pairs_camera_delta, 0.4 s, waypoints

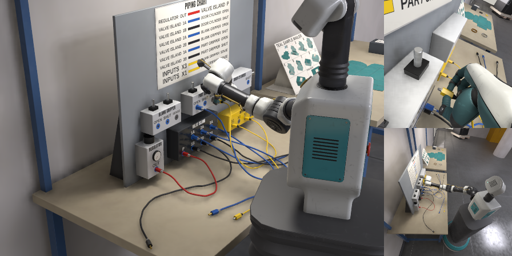R 110 -95 2097, -24 80 55, 59 -33 74, 2, tips 20 35 105, 19 58 108, 7 46 62, -10 44 55, -23 42 51. Base. Camera 963, -1 -92 -40

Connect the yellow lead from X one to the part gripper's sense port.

position x=-10 y=-3 z=+8 rotation rx=+0.1 ry=-0.7 rz=-0.2 grip=-2 thumb thumb_x=+1 thumb_y=+10 thumb_z=-6 index index_x=+2 index_y=-10 index_z=-5 middle middle_x=+0 middle_y=+0 middle_z=+0 ring ring_x=+0 ring_y=+0 ring_z=+0 little little_x=+0 little_y=+0 little_z=+0 | base forward=+0 left=+0 turn_left=+0.0
